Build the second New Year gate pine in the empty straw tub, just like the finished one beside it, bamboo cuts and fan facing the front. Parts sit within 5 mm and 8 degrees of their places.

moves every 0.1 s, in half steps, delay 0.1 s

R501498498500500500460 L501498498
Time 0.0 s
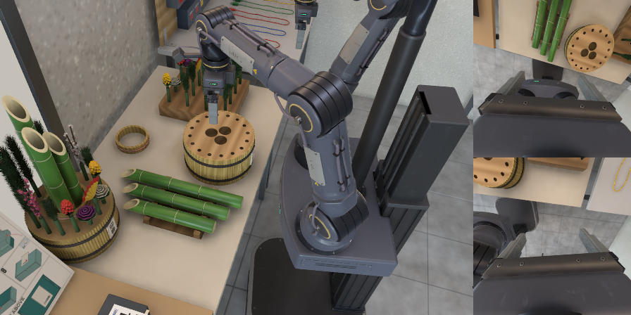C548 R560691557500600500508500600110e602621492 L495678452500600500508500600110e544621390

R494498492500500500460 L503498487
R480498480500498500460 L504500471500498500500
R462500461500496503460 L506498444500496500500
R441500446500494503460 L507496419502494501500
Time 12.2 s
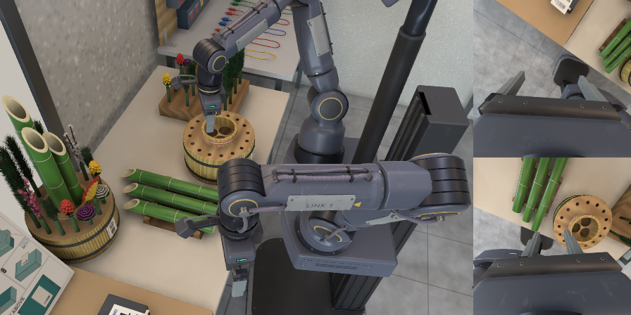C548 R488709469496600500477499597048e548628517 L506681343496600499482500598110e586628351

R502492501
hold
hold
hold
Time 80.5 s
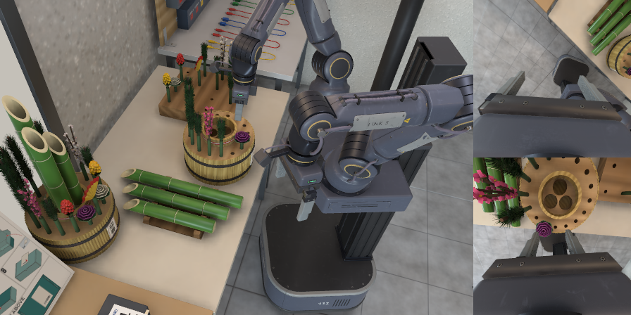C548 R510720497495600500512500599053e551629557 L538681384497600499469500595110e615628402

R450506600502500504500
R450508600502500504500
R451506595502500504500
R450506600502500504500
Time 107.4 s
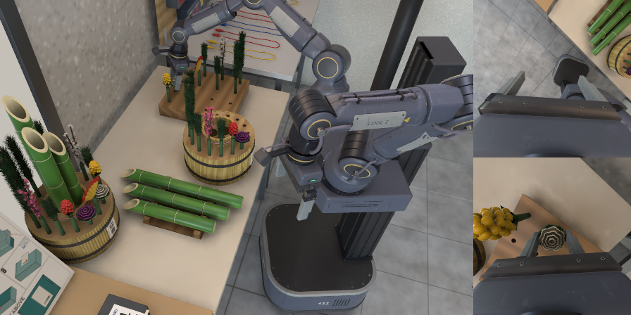C548 R448764583484598494461499592053e525667582 L537681384497600499469500595110e616628402

R503452500e510480498
R501440498
R500426500
R503416497
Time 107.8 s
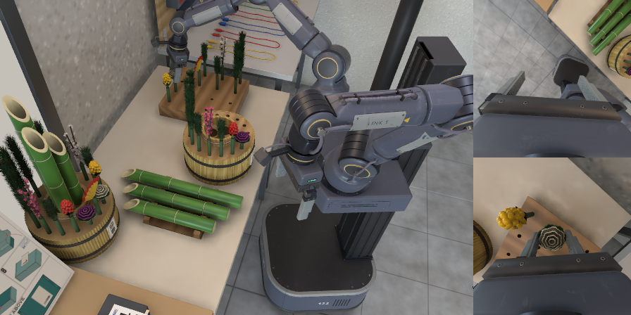C548 R448753583484598494461499592053e528663582 L537681384497600499469500595110e616628402

R517416483
R533422465
R552438447
R564458434
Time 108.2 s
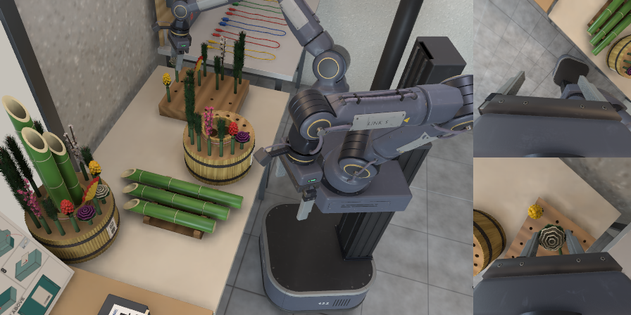C548 R453736578483598494461499592053e534652580 L537681384497600499469500595110e616628402

R569468427
R570470426498500499500
R572470424
R570472426
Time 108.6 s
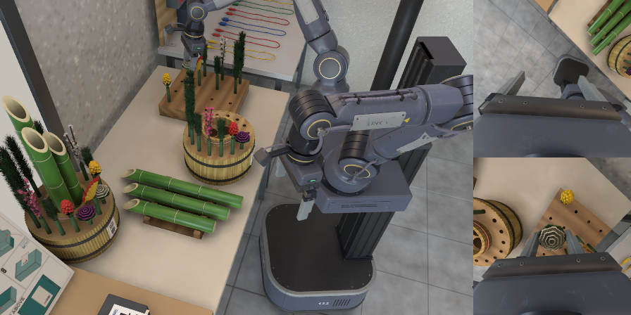C548 R469728560484598494461499592053e549637574 L537681384497600499469500595110e615628402

R572472424
R570474426
R572476424
R570478426
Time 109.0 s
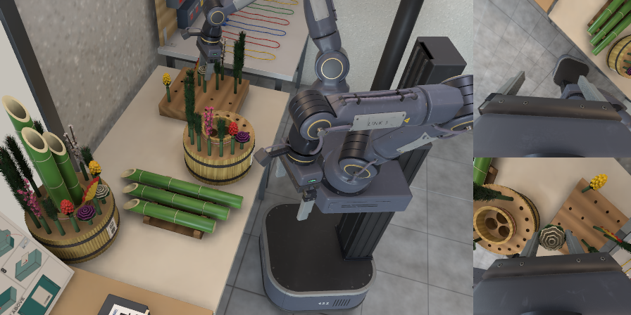C548 R482723546484598494461499592053e557631570 L537681384497600499469500595110e615628402

R573482423
R573486423
R573490426
R574492424
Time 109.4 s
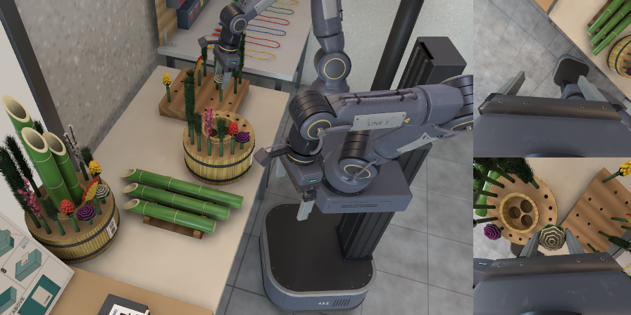C548 R497720529484598494461499592053e566626567 L537681384497600499469500595110e615628402

R573496423
R573500423
R568510429
R558518440
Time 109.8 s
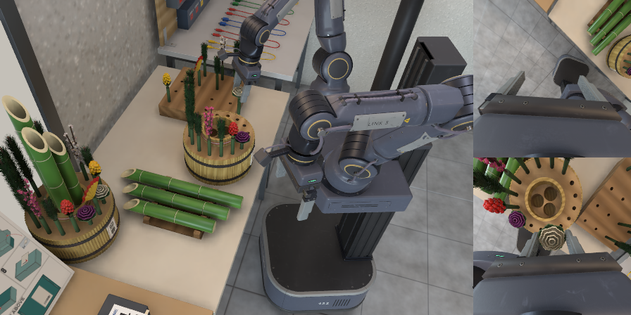C548 R513720512484598494461499592053e571624564 L538681384497600499469500595110e615628402

R537526464
R516528485
R505518497
hold
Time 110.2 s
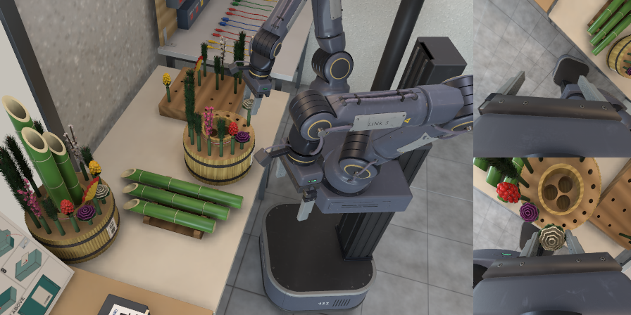C548 R520726505484599493461500592053e567624561 L537681384497600499469500595110e615628402

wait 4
R500500503
hold
hold
hold
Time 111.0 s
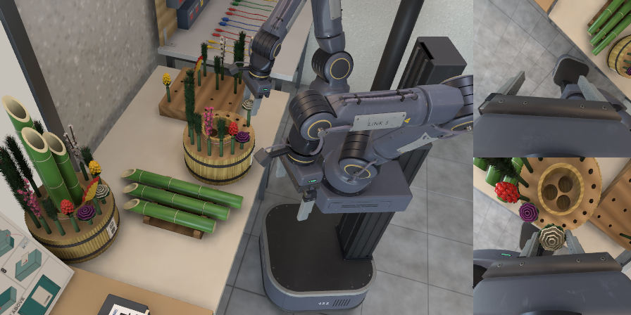C548 R519726505484598493461500592053e567624561 L537681384497600499469500595110e615628402

R502514501
R503530503
R503540503e466508494
R502544501
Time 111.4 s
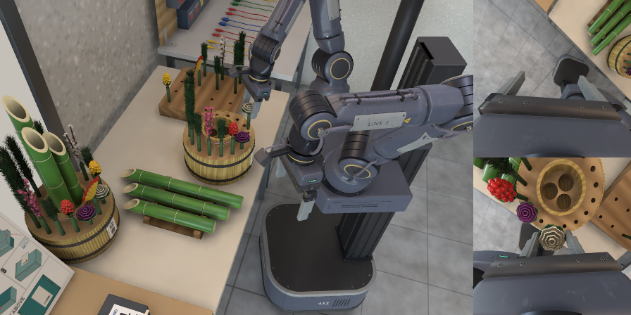C548 R520730505484599493461500592053e565624561 L538681384497600499469500595110e615628402

R502550501
R502552501
R500544500
R503534500
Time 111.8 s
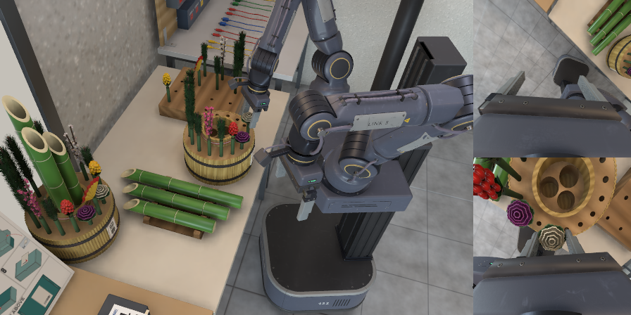C548 R519741506484599493461500592053e556627558 L537681384497600499469500595110e615628402

R503518500
hold
hold
R502498501500500500510
R502498501500500500509
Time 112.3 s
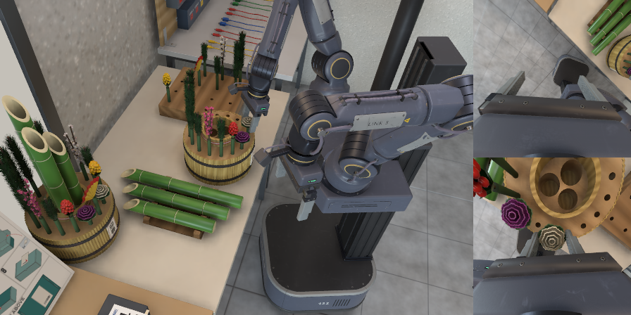C548 R520745505484598493461500592053e552628555 L537681384497600499469500595110e615628402

hold
hold
hold
hold
R502498501
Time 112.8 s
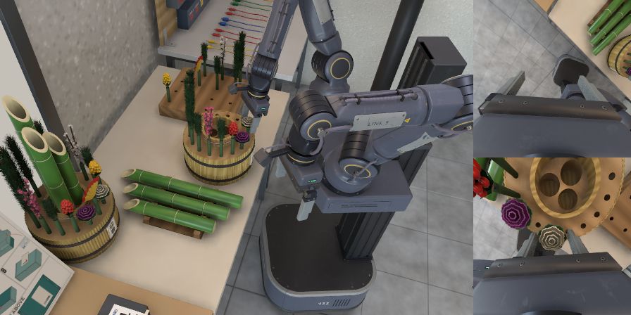C548 R519744505484599493461500592062e552628555 L537681384497600499469500595110e615628402

R503488503
R505476504
R507460504
R510448504
